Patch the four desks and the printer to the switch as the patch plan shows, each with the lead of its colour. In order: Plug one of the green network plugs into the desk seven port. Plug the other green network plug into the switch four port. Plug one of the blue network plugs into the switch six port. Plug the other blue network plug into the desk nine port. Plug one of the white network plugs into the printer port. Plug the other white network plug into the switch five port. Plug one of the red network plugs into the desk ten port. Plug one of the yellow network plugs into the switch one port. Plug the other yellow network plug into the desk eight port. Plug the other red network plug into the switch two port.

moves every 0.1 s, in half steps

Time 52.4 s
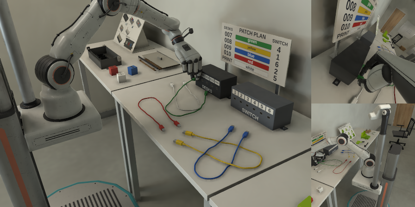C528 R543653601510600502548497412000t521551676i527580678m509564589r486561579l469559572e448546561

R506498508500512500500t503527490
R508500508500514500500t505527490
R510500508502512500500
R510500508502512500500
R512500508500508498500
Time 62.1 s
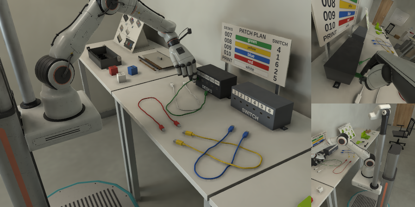C528 R540655601522597507531499405000t518559675i523583677m509564589r486561580l469560572e446545562

R494498496
Rt503505498i500493498
Rt502507498i500492498
hold
Rt502508498i501492498
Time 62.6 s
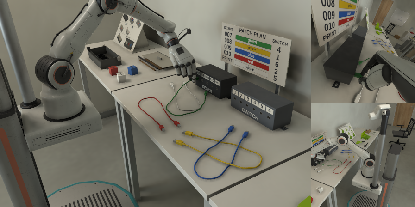C528 R539655601522597507531499405000t520557676i523582678m509564589r486561580l469560572e445544562

hold
R500496498t502503499i501496499m500500503r500499502l501499502
R500496500t502494500i500502500m500499506r500497509l501498505
R500496500t502488500i499506500m500496512r500498507l502496509
R500494500t502487501i499507501m500498512r500498510l501497509
R500492498r500499507
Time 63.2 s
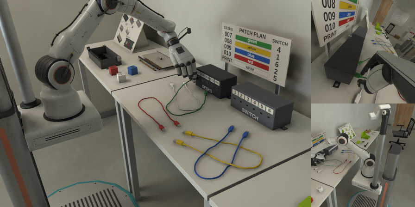C528 R539654601522597507531499405008t522546676i522588678m509561602r486558590l470555582e445544562

R500492496t499497500i499502500m499502505r500498504
R500494496m499501503r500500502l500500502
hold
hold
hold
R490480492t500497500i499502500
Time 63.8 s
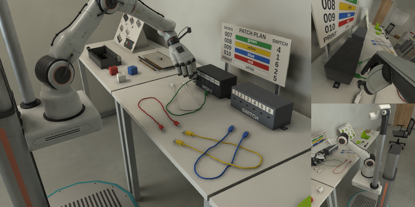C528 R539653601522597507531499405010t521545676i522589678m509562605r486557594l470555585e445544562

R482462484i500502500
R476440472500494500500
R476434460500486502500
R484438450500476504500i500501500
R496452444498470504500m499499500
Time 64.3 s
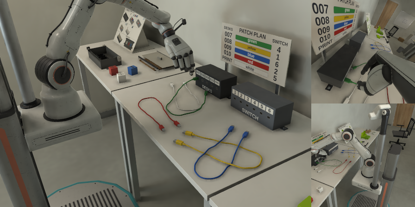C528 R534640594520597509541500409014t521542676i522590678m509562606r486557594l470555585e437531551

R506470444496466504500i500501500
R510482446496466504500
R514494448498466504500i500501500
R518500450498466504500m499500499
R522508452498466502500i501501500
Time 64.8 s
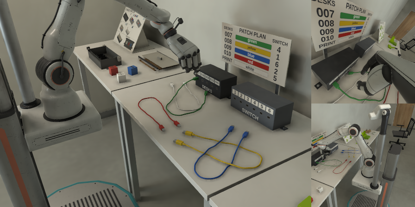C528 R537636580512598512568501427013t521542676i523590678m508562606r486557594l470555585e431522538

R524514452498466500500
R526526452496466500500m499500500
R530536456496466500500i501501500
R534556458498466500500
R536570464498470498500i501501501
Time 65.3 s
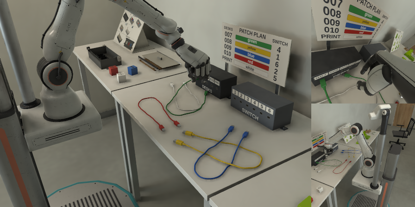C528 R545645568506599513589501454014t521542676i525590678m507562606r486557594l470555585e434522532

R532574474500484498500i500501500m499500500
R528568484
R520552492
R512536498
R506516502
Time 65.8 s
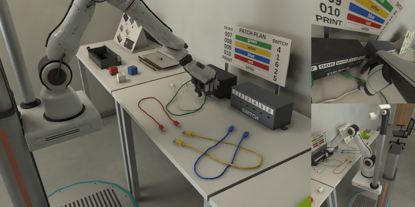C528 R551661564505599513592501460014t521542676i525591678m506562606r486557594l470555585e445528534

Rm499499500
R500498500500500498500i500501501
Rm498500499
Ri501501500
hold
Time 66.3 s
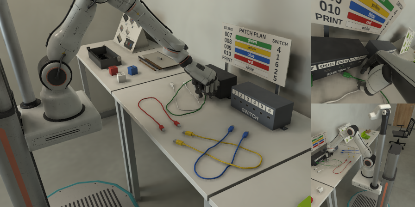C528 R552662564506599513592500460014t521542676i527590678m504562605r486557594l470555585e446529534

Ri501501500m499500500
Rm498499500
R498498500
Ri500501500
Ri501501500m498500500
hold
Rm498500500
hold
R498500500
R498502500
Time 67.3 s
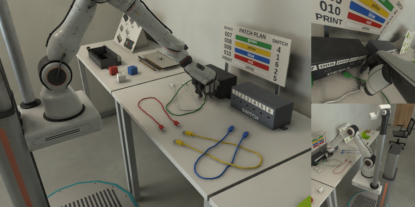C528 R551662565506599513592500460014t521542676i530591678m502562606r486557594l470555585e446529534

R498502500
R496502498
R496502498
R498502500
R498504500
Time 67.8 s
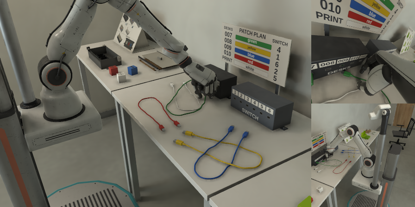C528 R551663565506599513592500460014t521542676i530591678m502562606r486557594l470555585e446529534

hold
R496502498
R498498498
Rr499500500
hold
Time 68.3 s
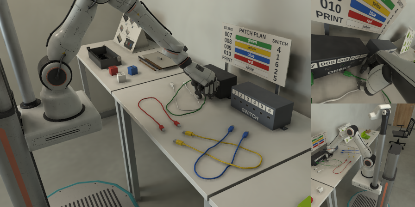C528 R551664565506599513592500460014t521542676i530591678m502562605r485557594l470555585e446529534

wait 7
Rt500499501i500504500r501500500
Rt500503501i499500500
Rt500504500i499500500
R498500500t500506500i499500500
Rt500506500i499500500
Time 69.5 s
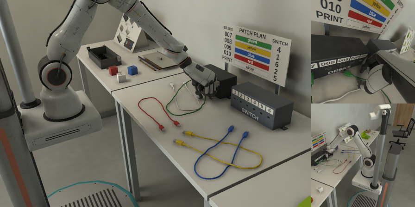C528 R551664565506599513592500460011t521546677i530593678m501561605r486557594l470555585e446529534

R500500498
Rt500505500r499500500
Rt500505500
Rt500506500
Rt500506500
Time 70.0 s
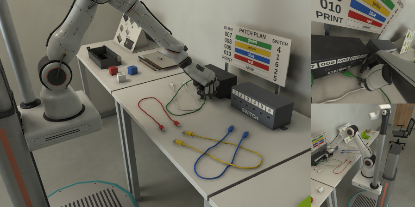C528 R551664565505599513592500460004t521552677i530593678m501561605r485557594l470555585e446529534

Rt500506499i499504499
Rt500506499
Rt500504498i499501499
Rt501511496i499489498m501500497r500500497l501501497
Rt502520492i500478495m503499495r500500496l501500496
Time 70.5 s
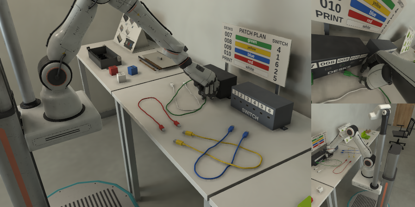C528 R551664565506599513592500460000t522563674i530592677m502561603r485557592l470556583e446529534

R498498500t503524490i500474492m504499495r501500496l501501496
Rt502517492i499482493m503499495r501500496l501501496
Rt499490505i493510503m502501505r500500504l500500503
Ri492510503
Rt500491505i494508503m501502506
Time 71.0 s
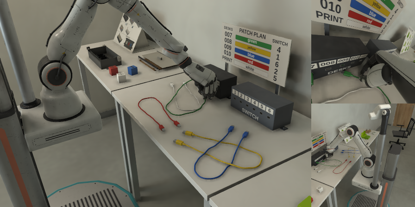C528 R551664565506599513592500460000t521565675i525592678m506561605r486557594l470556584e446529534

Rt500497502i497500500m501501502
Rt500499501m501501501
Rt500499501i499496500
Rm501500500
Ri499497500
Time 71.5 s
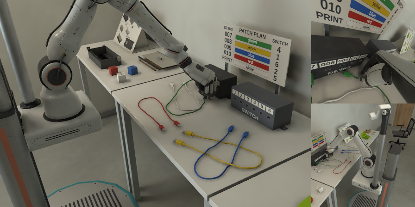C528 R551663565506599513592500460000t521566676i523590678m508562605r485557594l469556584e446529534

Ri499495500m501500500
Ri500495500
Ri500495500
Ri500494500
Ri500494500
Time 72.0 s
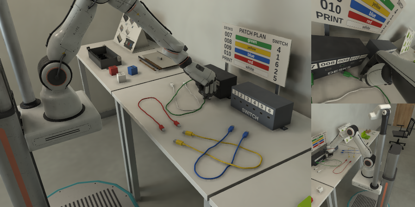C528 R551663565506599513592500460000t521565676i522584679m509562605r485557594l469556584e446529534

Ri501493500
Ri501492499
Ri501491499
Ri501490498
Ri502489498
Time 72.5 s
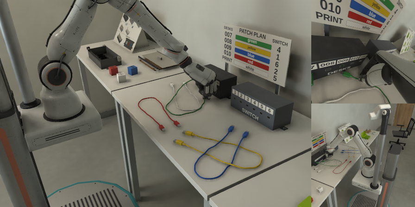C528 R551663565506599513592500460000t521563677i522580680m509562605r485557594l469556584e446529534

Rt500505498i502488496r500500499
Rt502516494i504478492m500500496r500501496l501500497
Rt503528488i506468486m500499495r500500496l501501496
Rt503530487i506465485m500500495r500500496
Rm500500495r500500496l501501496
Rm500500496r500501496
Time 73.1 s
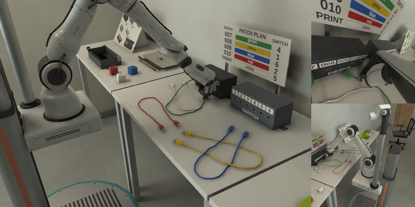C528 R551663565506599513592500460000t521563676i524577679m509562599r486557589l470557580e446529534

Rm500500496r500501496l501501497
Rm500500496r500501496l500501497
R496504496m500500496r500501496l500501497
R494502488m500500496r500501496l500501497
R492502476500498502500m500501496r500501496l500501497
